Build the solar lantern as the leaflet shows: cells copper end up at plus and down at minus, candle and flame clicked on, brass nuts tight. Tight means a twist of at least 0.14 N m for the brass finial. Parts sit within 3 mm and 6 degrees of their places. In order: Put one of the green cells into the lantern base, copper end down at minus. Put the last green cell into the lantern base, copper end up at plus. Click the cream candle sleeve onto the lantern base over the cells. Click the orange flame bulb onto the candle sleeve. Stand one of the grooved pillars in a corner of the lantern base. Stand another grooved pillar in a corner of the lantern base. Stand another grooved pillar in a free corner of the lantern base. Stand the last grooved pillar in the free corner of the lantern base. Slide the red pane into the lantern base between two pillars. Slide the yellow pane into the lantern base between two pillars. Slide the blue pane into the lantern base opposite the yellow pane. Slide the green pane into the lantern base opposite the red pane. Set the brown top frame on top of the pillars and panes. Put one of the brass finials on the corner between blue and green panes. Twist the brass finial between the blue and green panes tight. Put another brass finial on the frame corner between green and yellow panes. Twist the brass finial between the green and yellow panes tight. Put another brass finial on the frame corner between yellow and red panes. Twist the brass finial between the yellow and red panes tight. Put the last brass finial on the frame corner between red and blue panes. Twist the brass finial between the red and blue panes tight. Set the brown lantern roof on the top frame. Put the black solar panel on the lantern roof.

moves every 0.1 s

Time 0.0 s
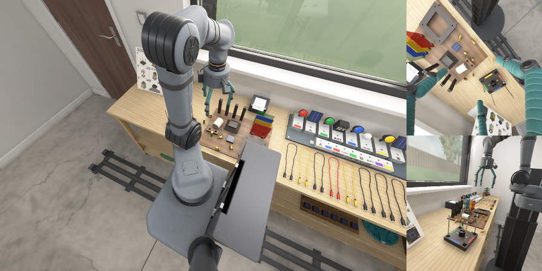C558 R511631372500600500458500409128e483539323

hold
B501500498
B503500493
B506500487
B510500480
B514501473
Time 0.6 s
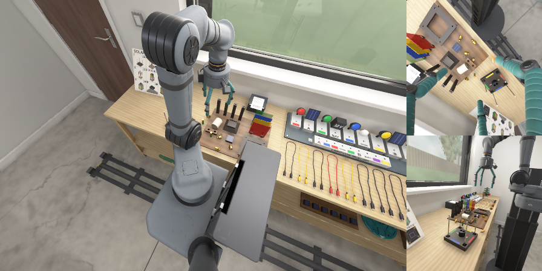C558 R511631372500600500458500409128e483539323

B517501466
B521501460
B524503454
B528504448
B531505443
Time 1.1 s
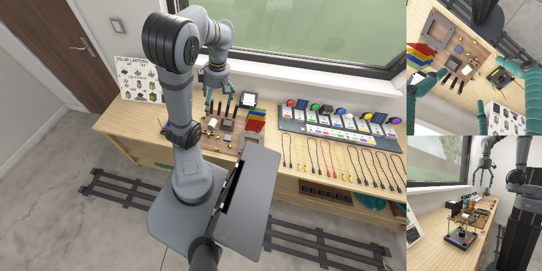C558 R511631372500600500458500409128e483539323

B535508438
B538510434
B540513430
B542516427
B544519423
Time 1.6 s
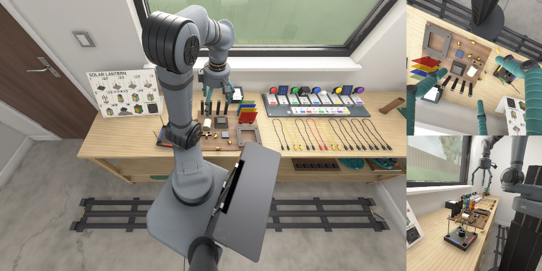C558 R511631372500600500458500409128e483539323

B545523421
B545527419
B545530418
B544533416
B541536416
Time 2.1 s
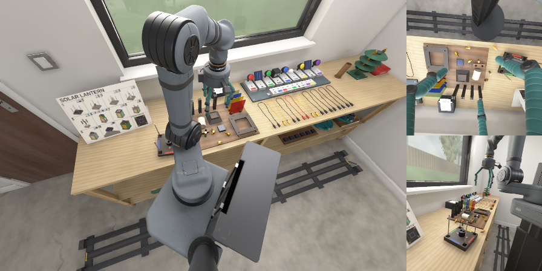C558 R511631372500600500458500409128e484539323

B538539417
B535541418
B532541419
B529541420
B524541423
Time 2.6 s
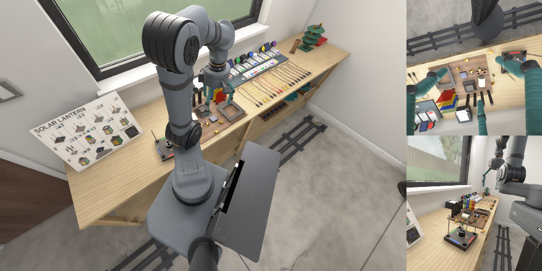C558 R511631372500600500458500409128e484539323

B520540426
B517538430
B513536434
B510533438
B508530443
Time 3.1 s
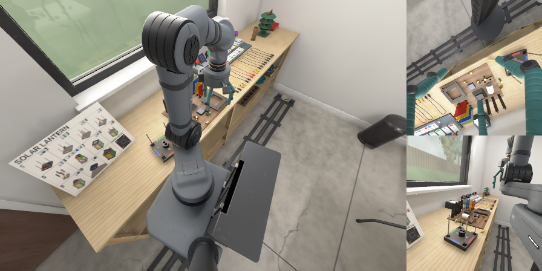C558 R511631372500600500458500409128e484539323

B506527448
B504524454
B502520460
B501516466
B501513472
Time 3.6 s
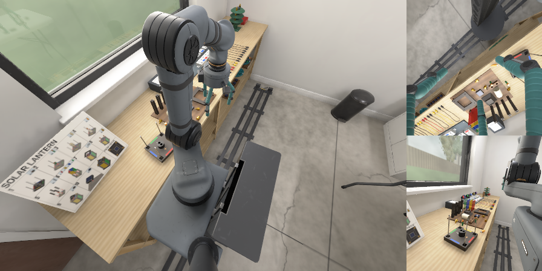C558 R511631372500600500458500409128e484539323

B501510479
B500507486
B500504492
hold
hold
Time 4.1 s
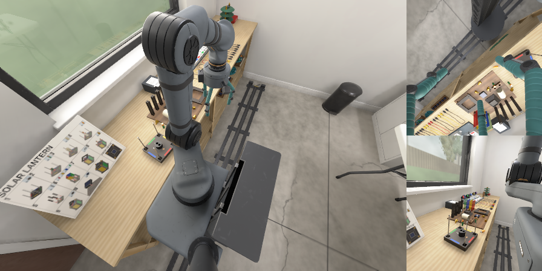C558 R511631372500600500458500409128e483539323

hold
hold
hold
R495503501501505501460
R488508503501511503460
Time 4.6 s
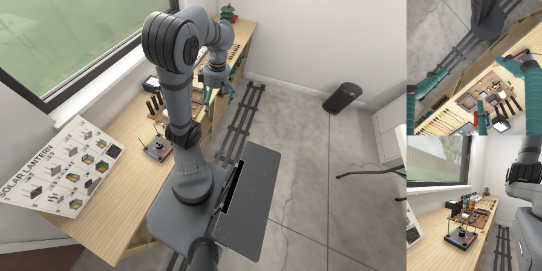C558 R510632372499600501455500411128e483539323

R478514506502520506460
R469520508502529509460
R461525510501537512460
R457528511500541513460
R456528511499541514460
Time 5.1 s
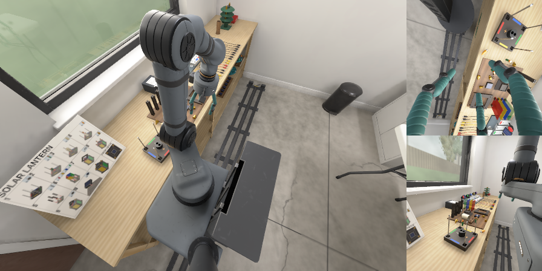C558 R492644377484598507414489450091e481539328

R455528511498541516460
R456528512495541517460
R456528512493541518460
R456528512492540518500
R456527512491539519500e499517525
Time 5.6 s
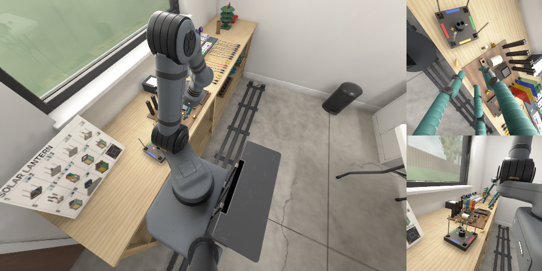C558 R470658382465592516409462517050e481544339

R456527511489538520500e499523527
R456527512487537520500e498527528
R456528513485536521500
R457527512485534522500
R460524511485531521500
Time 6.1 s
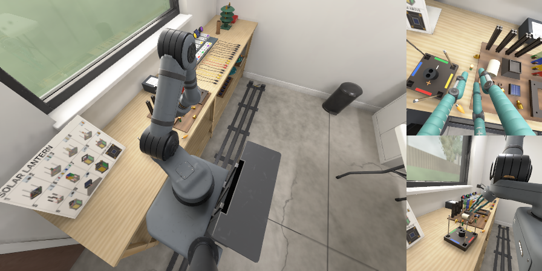C558 R444675388444579526469452582033e480559355

R466521510486526518500
R476515508490518513500
R486509505494511508500
R493503503497506504500
R497500501
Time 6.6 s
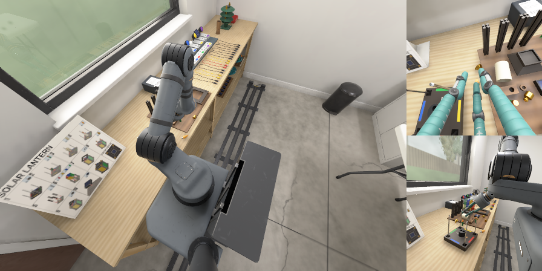C558 R432682392437571531506465593033e478571363

hold
hold
hold
R500506500500500501500
R500512500
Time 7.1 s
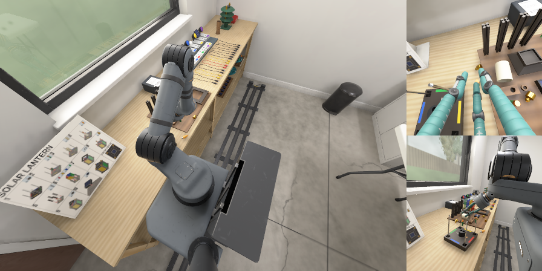C558 R432684392436571531506465593033e478572364

R501520501
R501526501
R500527500
R500525499
R500520499
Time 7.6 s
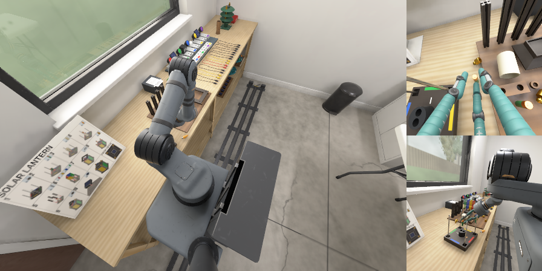C558 R432696392436570531506465593033e480585369

R501513500
R501506500
hold
hold
R499500500
R499500500500500500467
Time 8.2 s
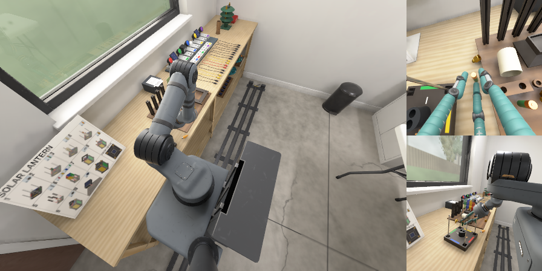C558 R432700392436571531506465593032e480588370

hold
hold
hold
hold
hold
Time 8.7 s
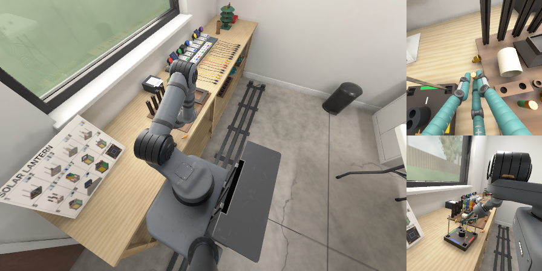C558 R432699392436570531506465593017e480588370

hold
hold
hold
hold
R500493500
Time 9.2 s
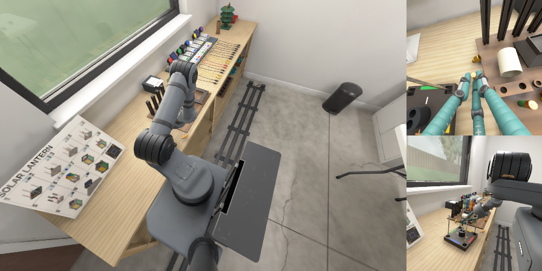C558 R432699392436570531506465593016e480588370

R500486500499500500500
R500480500498501500500
R501478500496503501500
R503483499489509505500
R505492497480517509500
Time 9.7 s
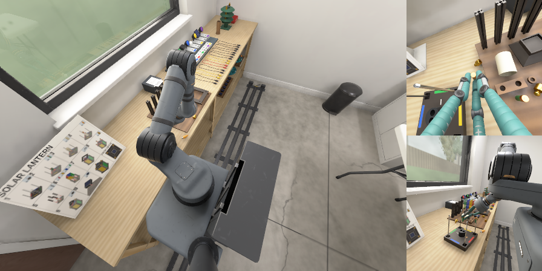C558 R433690392437572529514473595016e480578368

R509499496472523511500
R512503495468527512500
R513505494466529512500
R513506494465529511500
R513507493465529509500
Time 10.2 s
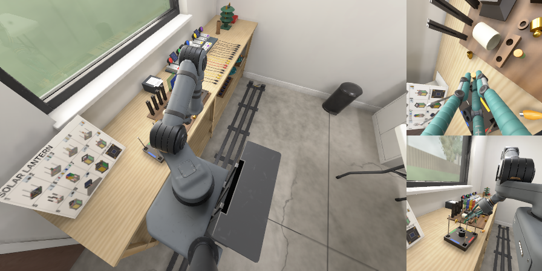C558 R440692388433572518561540568016e489579376

R513507494465529508500
R512507493465529507500
R513507493464529506500
R513507494464529505500
R513507494464530504500
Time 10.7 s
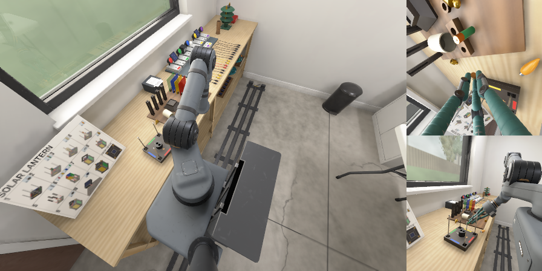C558 R447696385431572506572569490016e498583383

R513507494464530503500
R512507494464529503500
R511506494466526502500
R510505495470523500500
R508503496478517500500
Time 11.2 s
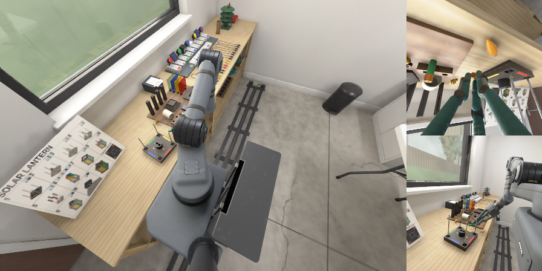C558 R453699381430571496547543423016e505587386

R505502498487511500500
R502501499494505500500
R500500500498502500500
hold
hold
hold
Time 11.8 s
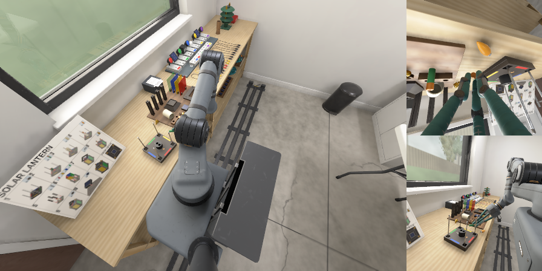C558 R454699381429570495541536416016e507588387

R501505500499501499500
R501511501498502498500
R501514501498502499500
R501514501499502499500
R501511500
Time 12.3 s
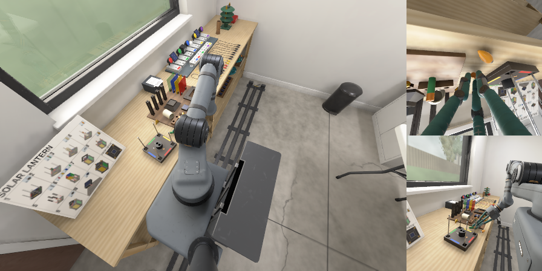C558 R454704381430571495540533414016e507593388

R500507500
R500505500
hold
hold
R500505500499499499510
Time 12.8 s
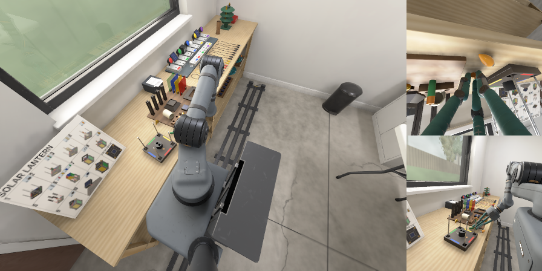C558 R454706382430571496539534414016e508594388

R499505500499499499508
R499505500499500499500
hold
hold
hold
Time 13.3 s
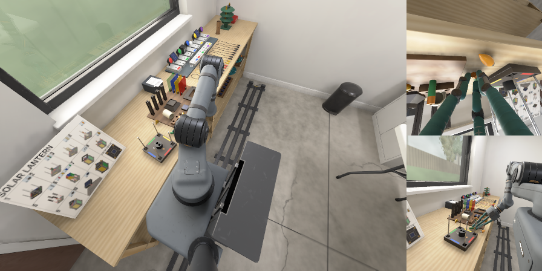C558 R454706382430571496539533414023e507594388

R499498499
R499489499
R499475500
R500466500501499499508
R501471500506494497500
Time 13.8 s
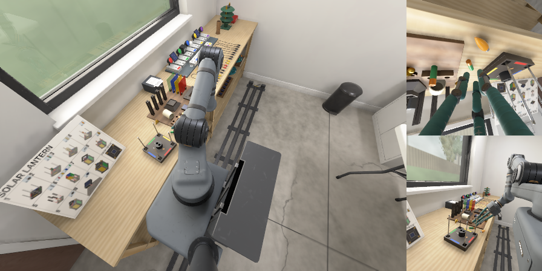C558 R454695382432573496541534415027e506584385

R499481500511486495500
R497488500518477492500
R495490500523470489500
R492492499525466487500
R489495499524464486500
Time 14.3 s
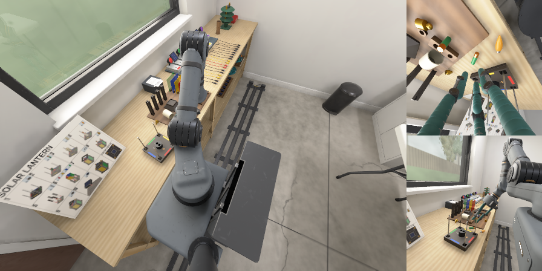C558 R452689381447584496577547457032e491568377

R488498499521463486500
R488501499518461486500
R489504499516460486500
R489506500515460486500
R491509500512459485500
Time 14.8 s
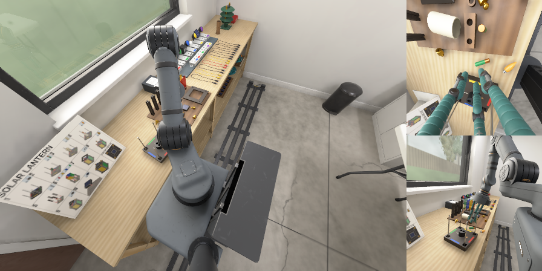C558 R446690381476597498587522544032e468561369

R493510499509460485500
R496509500506468489500
R499507500503478492500
R500506500502482493500
R500506501502483494500
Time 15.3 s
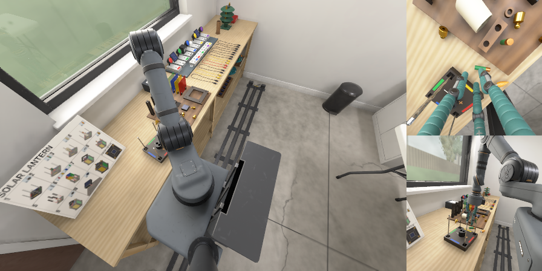C558 R444694381495600499556503583032e454563368

R500505500501486495500
R501504499500490496500
R501502500500495498500
R501501500500498499500
hold
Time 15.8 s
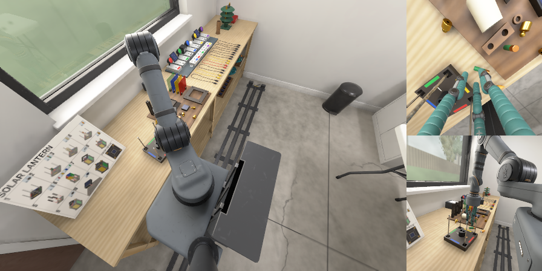C558 R444696381500600499545501590032e450565368

hold
hold
R500505502
R500512503500501500500
R500518505
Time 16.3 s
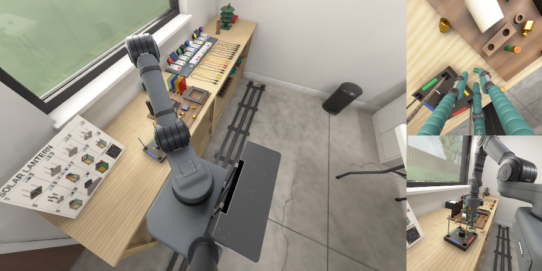C558 R444699382500600499545501589032e450567369

R499521506500501501500
R499518504
R500513501
R500506500
hold
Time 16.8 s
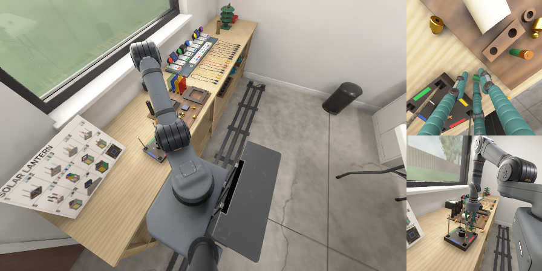C558 R444706383500600499546501589032e449575374

R500500500
hold
hold
R500500500500500500468
hold
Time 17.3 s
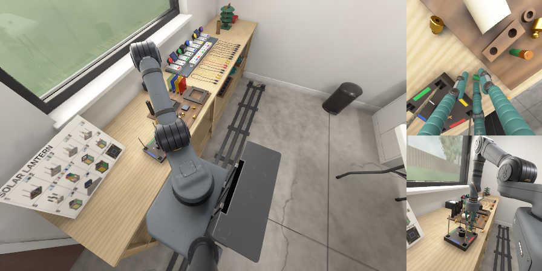C558 R444706383499600499546501589029e449574374

hold
hold
hold
hold
hold
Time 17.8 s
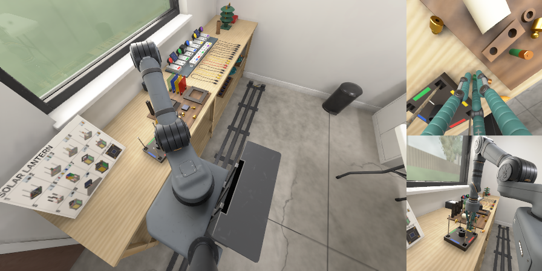C558 R444706383499600499546501589017e449575374

hold
hold
hold
R500491500
R500480500
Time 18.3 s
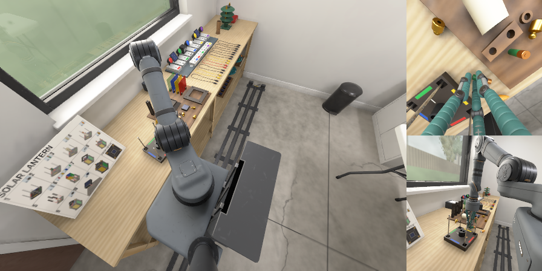C558 R444704383499600500546501589015e449573373

R500469499
R500459499
R500449500500500500500
R501444500500499500500
R501447500501493498500
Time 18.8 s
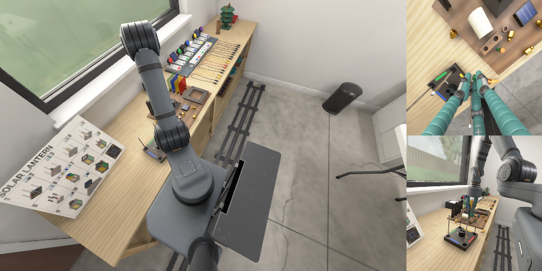C558 R444678383499600501544500590015e455555358

R501453500504485496500e510474463
R500461500507473492500e504479463
R500467499509463488500e498483462
R498469497510458485500e495486461
R497470495509457482500e495489462
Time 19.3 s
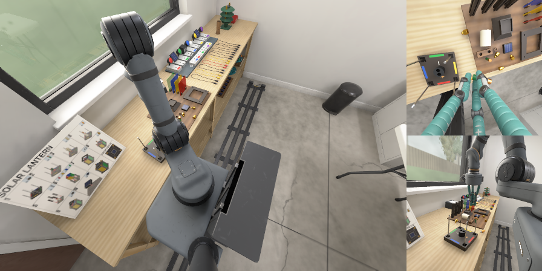C558 R444660382510598517492484598015e457543337

R496471493507458480500
R494472491506459478500
R492474487505460476500
R490477484503461473500
R488482481502462471500
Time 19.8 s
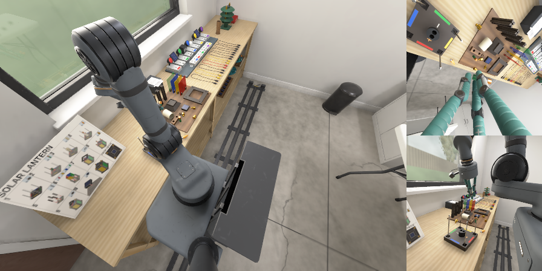C558 R440644375528585544417499555015e454540319

R487488478501464470500
R487495476499466468500
R487502476498468466500
R487509477497470465500
R488515479496472464500
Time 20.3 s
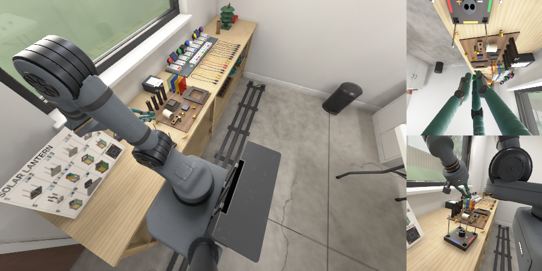C558 R433644363541564565417556498015e432543310

R490519482494474463500
R491522485493476461500
R493525487493479460500
R495526489493481459500
R496527491491484459500
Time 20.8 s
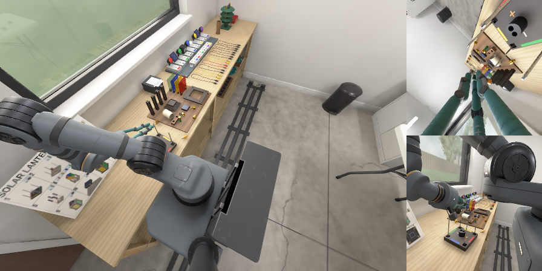C558 R429656356550539578478592468015e395568299

R497528493490486458500
R499528495490489457500
R499528497491491458500
R499525498491494463500
R500520499492496469500
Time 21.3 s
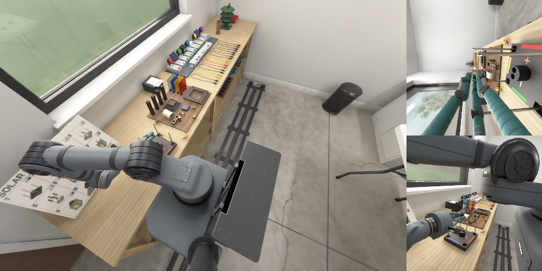C558 R428671353554510583554572456015e380605292

R501516500494498475500
R500512500495499481500
R500507500497499489500
R500503500
hold
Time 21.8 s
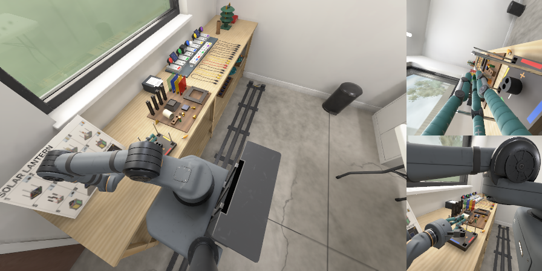C558 R428676353554500584573550454015e380618291

R500500500499500500500
hold
hold
R499507499
R498514499500501500500
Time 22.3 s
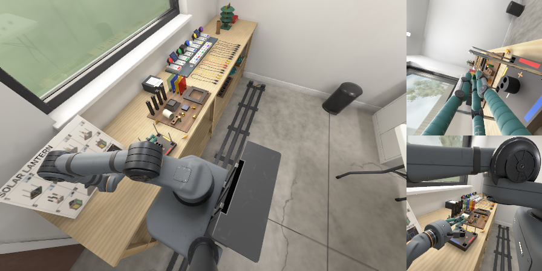C558 R428677353554500584573550453015e380619291

R498516499
R499515500
R500510500
hold
hold
